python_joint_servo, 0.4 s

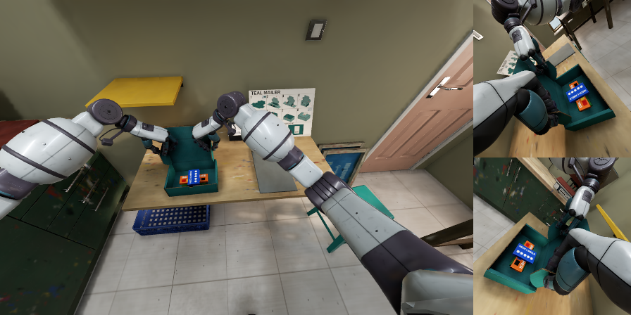R joints 66 17 -44 94 63 -81 -37, 707 91 991, 16 1 -99, 5 100 2, 10, tips 23 29 152, 30 54 151, 6 64 153. L joints 64 55 -44 98 91 -70 -53, 695 280 989, 15 2 -99, -18 98 -1, 7, tips 21 -38 152, 30 -53 151, 6 -78 151. Torso joints 517. Base. Head -4 47. Camera 168 -6 1490, 68 -5 -73, -7 -100 0
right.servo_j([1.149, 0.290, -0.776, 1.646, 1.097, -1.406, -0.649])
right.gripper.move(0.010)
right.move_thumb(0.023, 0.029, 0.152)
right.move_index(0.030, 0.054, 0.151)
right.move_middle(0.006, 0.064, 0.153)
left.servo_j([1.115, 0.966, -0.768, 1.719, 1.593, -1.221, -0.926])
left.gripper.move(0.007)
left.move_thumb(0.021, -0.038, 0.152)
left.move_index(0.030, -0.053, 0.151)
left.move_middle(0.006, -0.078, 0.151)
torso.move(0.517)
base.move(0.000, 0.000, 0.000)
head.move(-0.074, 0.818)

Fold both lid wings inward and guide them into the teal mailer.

right.servo_j([1.151, 0.284, -0.780, 1.649, 1.090, -1.407, -0.637])
right.gripper.move(0.000)
right.move_thumb(0.025, 0.065, 0.142)
right.move_index(0.028, 0.037, 0.142)
right.move_middle(0.006, 0.053, 0.148)
left.servo_j([1.116, 0.962, -0.771, 1.728, 1.585, -1.219, -0.912])
left.gripper.move(0.000)
left.move_thumb(0.026, -0.072, 0.140)
left.move_index(0.028, -0.037, 0.142)
left.move_middle(0.006, -0.074, 0.150)
